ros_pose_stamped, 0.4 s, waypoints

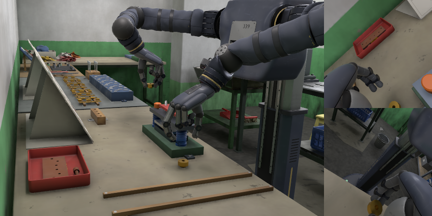R 374 -174 152, -3 -5 -100, -99 13 2, 19, tips 14 29 124, 24 63 126, 6 63 125, -10 43 56, -22 42 51. L 465 218 87, 0 -1 -100, -98 19 0, 46, tips 15 -16 125, 24 -78 125, 7 -77 125, -10 -40 66, -21 -39 60. Base. Camera 917 945 352, -46 -86 -23, -89 46 3
right_pose: {position: {x: 0.3736, y: -0.1739, z: 0.1524}, orientation: {x: 0.658, y: -0.753, z: 0.010, w: 0.026}}
right_gripper: {position: 0.0192}
right_thumb: {thumb_x: 0.0144, thumb_y: 0.0290, thumb_z: 0.1243}
right_index: {index_x: 0.0236, index_y: 0.0632, index_z: 0.1257}
right_middle: {middle_x: 0.0059, middle_y: 0.0631, middle_z: 0.1252}
right_ring: {ring_x: -0.0100, ring_y: 0.0433, ring_z: 0.0556}
right_little: {little_x: -0.0218, little_y: 0.0416, little_z: 0.0511}
left_pose: {position: {x: 0.4652, y: 0.2178, z: 0.0874}, orientation: {x: 0.636, y: -0.772, z: 0.001, w: 0.003}}
left_gripper: {position: 0.0464}
left_thumb: {thumb_x: 0.0148, thumb_y: -0.0161, thumb_z: 0.1245}
left_index: {index_x: 0.0238, index_y: -0.0776, index_z: 0.1253}
left_middle: {middle_x: 0.0066, middle_y: -0.0774, middle_z: 0.1253}
left_ring: {ring_x: -0.0100, ring_y: -0.0401, ring_z: 0.0660}
left_little: {little_x: -0.0215, little_y: -0.0390, little_z: 0.0596}
base: {forward: 0.0000, left: 0.0000, turn_left: 0.000}

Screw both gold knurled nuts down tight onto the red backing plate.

right_pose: {position: {x: 0.3736, y: -0.1745, z: 0.1528}, orientation: {x: 0.658, y: -0.753, z: 0.010, w: 0.026}}
right_gripper: {position: 0.0043}
right_thumb: {thumb_x: 0.0165, thumb_y: 0.0459, thumb_z: 0.1194}
right_index: {index_x: 0.0218, index_y: 0.0517, index_z: 0.1219}
right_middle: {middle_x: 0.0066, middle_y: 0.0580, middle_z: 0.1232}
right_ring: {ring_x: -0.0104, ring_y: 0.0429, ring_z: 0.0557}
right_little: {little_x: -0.0211, little_y: 0.0407, little_z: 0.0518}
left_pose: {position: {x: 0.4663, y: 0.2236, z: 0.0549}, orientation: {x: 0.638, y: -0.770, z: 0.003, w: 0.002}}
left_gripper: {position: 0.0463}
left_thumb: {thumb_x: 0.0147, thumb_y: -0.0162, thumb_z: 0.1245}
left_index: {index_x: 0.0238, index_y: -0.0777, index_z: 0.1253}
left_middle: {middle_x: 0.0067, middle_y: -0.0773, middle_z: 0.1253}
left_ring: {ring_x: -0.0101, ring_y: -0.0402, ring_z: 0.0661}
left_little: {little_x: -0.0213, little_y: -0.0389, little_z: 0.0597}
base: {forward: 0.0001, left: 0.0000, turn_left: 0.000}
